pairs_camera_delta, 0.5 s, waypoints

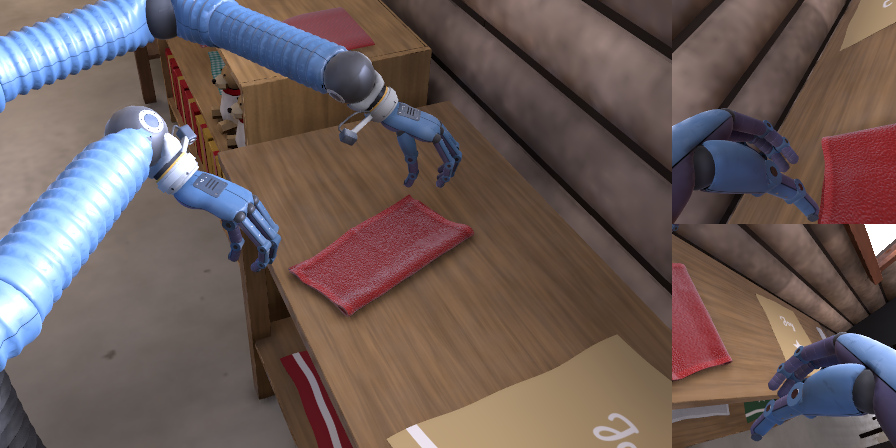R -133 44 1105, 21 78 59, 91 6 -40, 35, tips 15 16 144, 23 66 143, 6 66 142, -10 68 138. L 159 -82 1335, 21 75 63, -96 4 27, 43, tips 15 -12 144, 23 -70 142, 6 -70 142, -11 -71 137. Camera 1710, 0 -75 -66

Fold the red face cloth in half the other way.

R: position x=-78 y=+64 z=-91 rotation rx=+0.3 ry=-23.6 rz=-17.6 grip=+1 thumb thumb_x=+0 thumb_y=+0 thumb_z=+0 index index_x=+0 index_y=+0 index_z=+0 middle middle_x=+0 middle_y=+1 middle_z=+0 ring ring_x=+0 ring_y=+0 ring_z=+0 | L: position x=+10 y=+19 z=-6 rotation rx=-1.7 ry=-31.2 rz=-11.7 grip=+1 thumb thumb_x=+0 thumb_y=+0 thumb_z=+0 index index_x=+0 index_y=+0 index_z=+0 middle middle_x=-1 middle_y=+0 middle_z=+0
